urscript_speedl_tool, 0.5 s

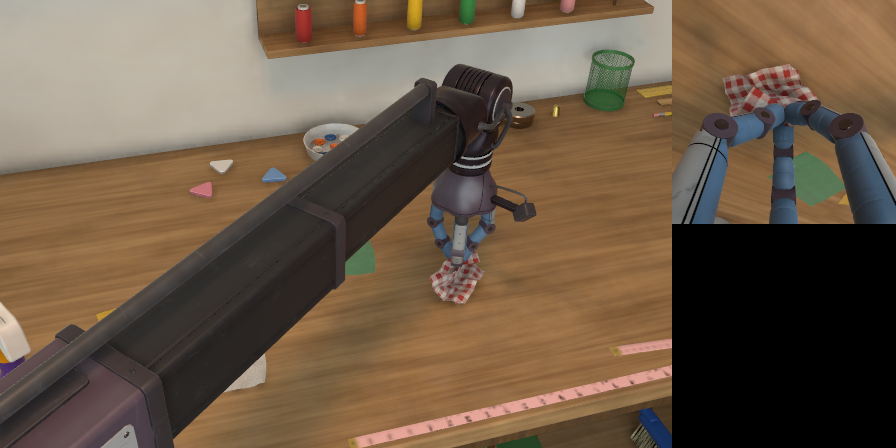R 171 702 857, 0 100 0, -94 0 -33, 1, tips 0 -8 146, 8 4 146, -8 4 146. Camera 1580, 0 60 80, 100 0 0

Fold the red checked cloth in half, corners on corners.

speedl(in_tool([0.000, 0.000, 0.025, 0.00, 0.00, 0.00]), a=5)
rq_move(183)
set_thumb([0.000, 0.000, 0.000])
set_index([0.000, 0.000, 0.000])
set_middle([0.000, 0.000, 0.000])
